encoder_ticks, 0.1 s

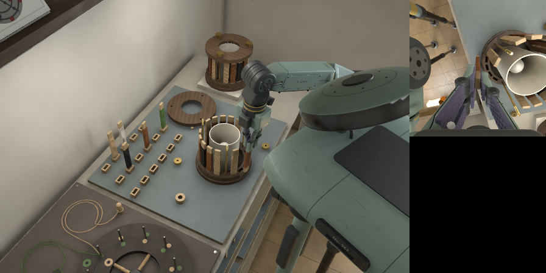R joints 76 114 -33 133 -32 106 159, 403 26 1080, 1 1 -100, 99 17 1, 7. Torso joints 602. Base. Camera -141 603 1916, 56 -42 -72, -60 -80 0
2914,3347,1674,3558,1689,3256,3860,7,602,0,0,2048

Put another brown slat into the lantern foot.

2921,3346,1631,3541,1652,3259,3867,0,602,0,0,2048
